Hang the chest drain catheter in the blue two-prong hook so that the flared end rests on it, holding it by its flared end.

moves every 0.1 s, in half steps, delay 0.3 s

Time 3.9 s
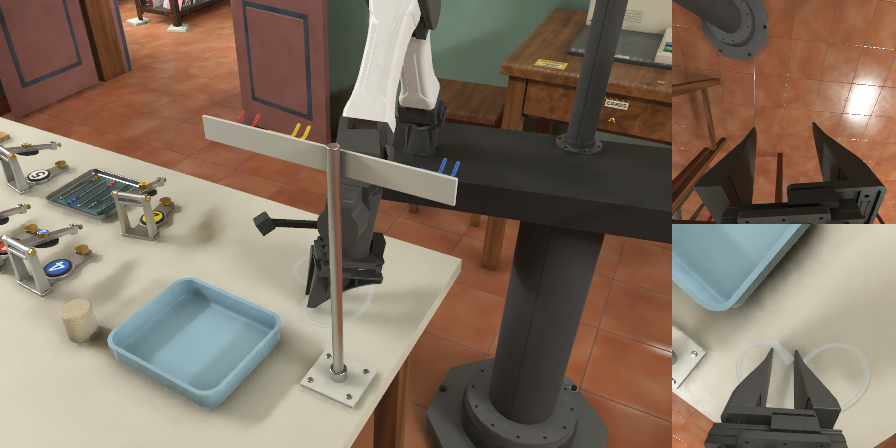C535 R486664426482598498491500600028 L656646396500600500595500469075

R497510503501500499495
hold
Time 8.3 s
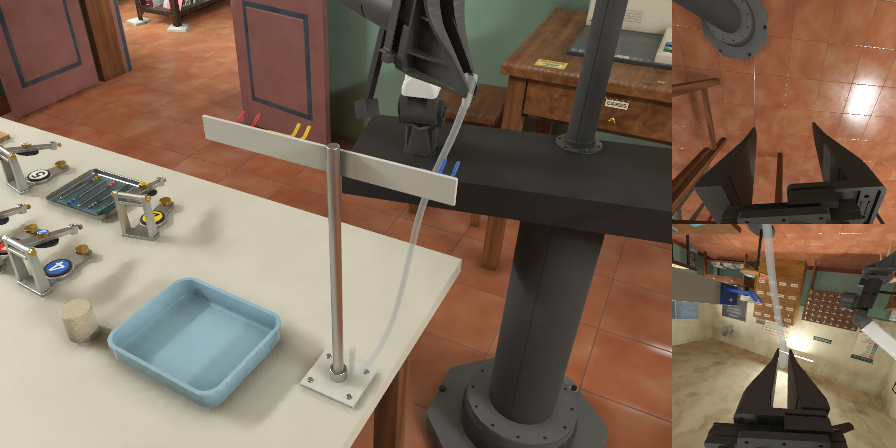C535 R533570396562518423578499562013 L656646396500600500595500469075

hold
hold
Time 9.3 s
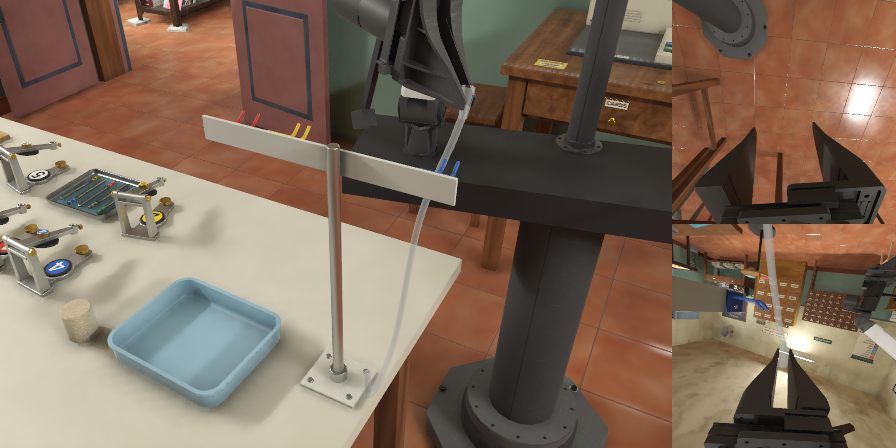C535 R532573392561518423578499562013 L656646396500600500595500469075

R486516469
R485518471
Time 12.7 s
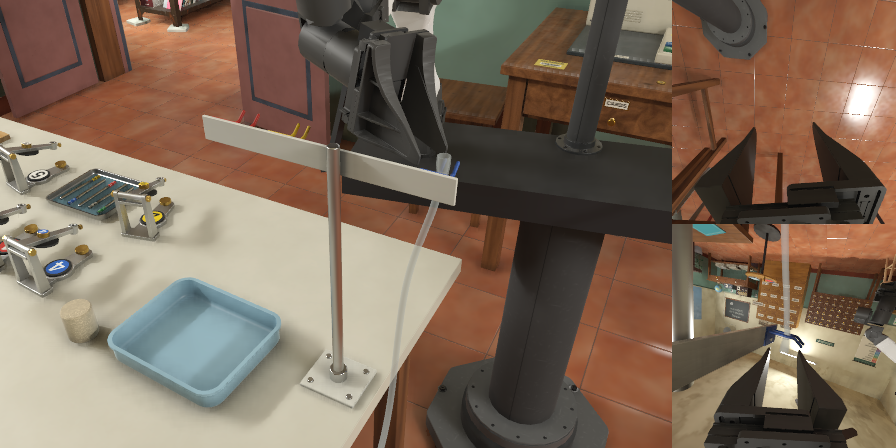C535 R521580385560517422579501561048 L656646396500600500595500469075

R530494572
R524502554
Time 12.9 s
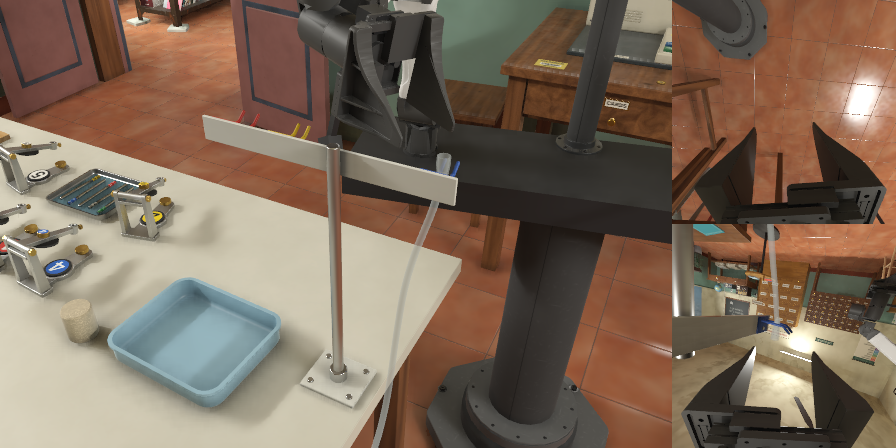C535 R522578393561517422579501562075 L656646396500600500595500469075

R514504533
hold
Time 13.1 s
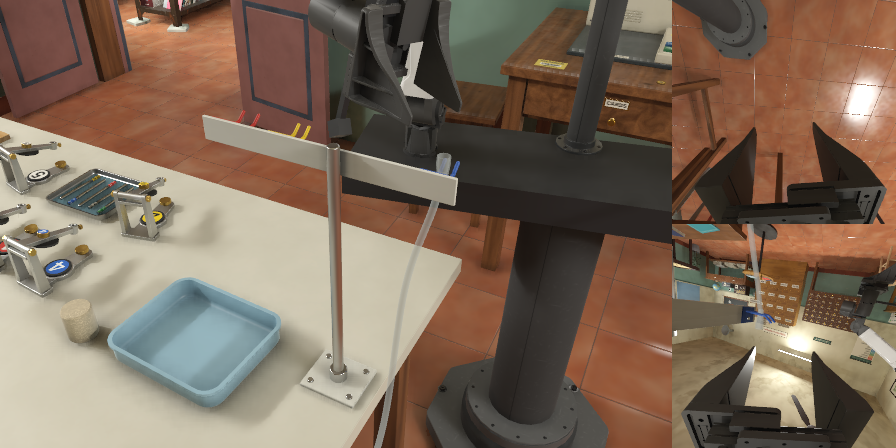C535 R525576400561517423578501562075 L656646396500600500595500469075

hold
hold
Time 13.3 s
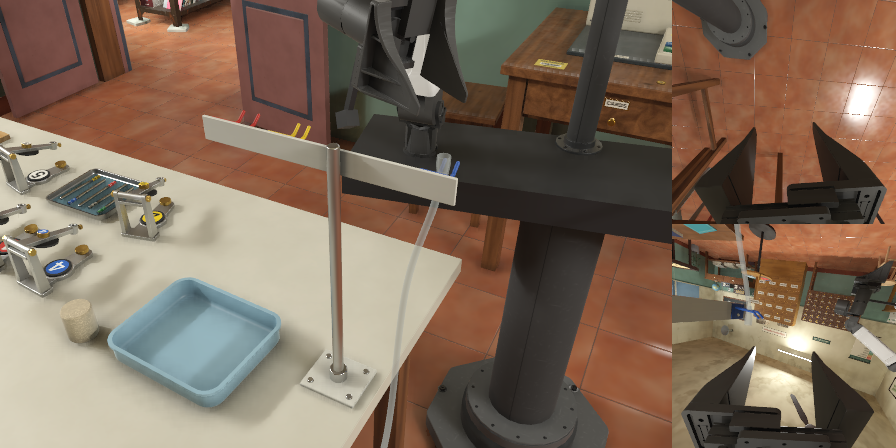C535 R528576405561517423578501562075 L656646396500600500595500469075

hold
hold
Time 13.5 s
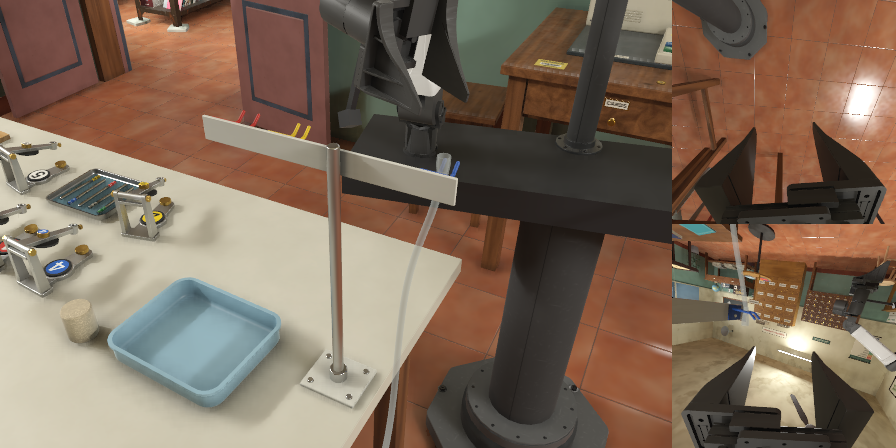C535 R528577406561517423578500562075 L656646396500600500595500469075

hold
hold
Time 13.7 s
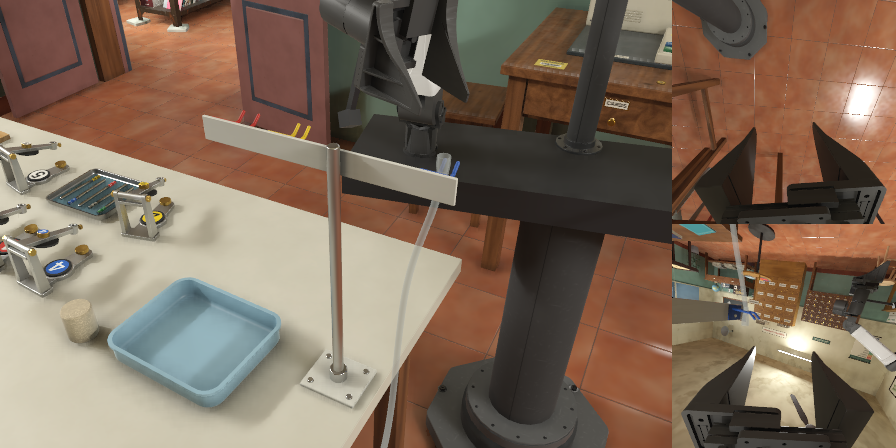C535 R528577406561517423578500562075 L656646396500600500595500469075

hold
hold
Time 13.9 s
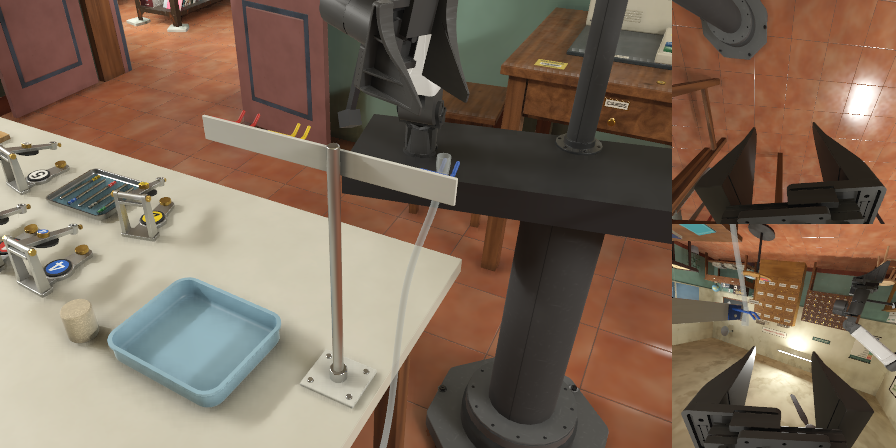C535 R528577406561517423578500562075 L656646396500600500595500469075

hold
hold
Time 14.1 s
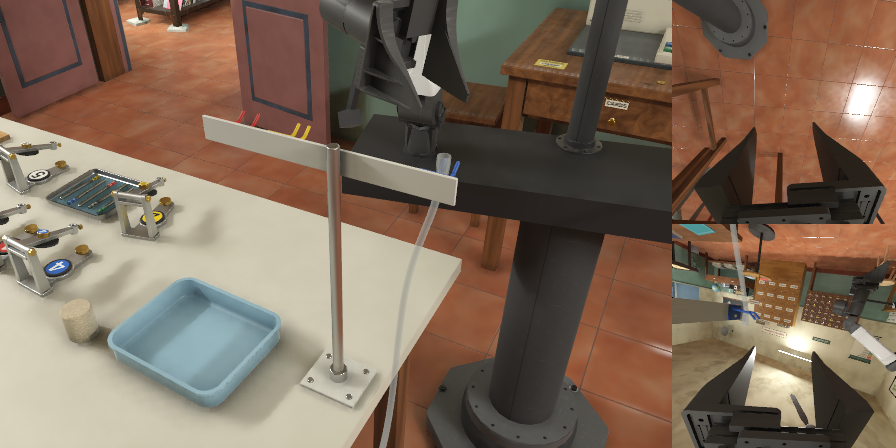C535 R528577406561517423578500562075 L656646396500600500595500469075

hold
hold
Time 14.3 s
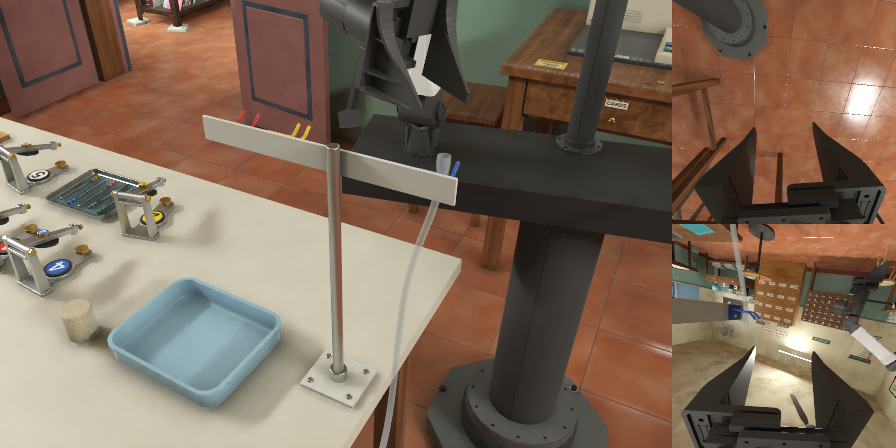C535 R528577406561517423578500562075 L656646396500600500595500469075

done
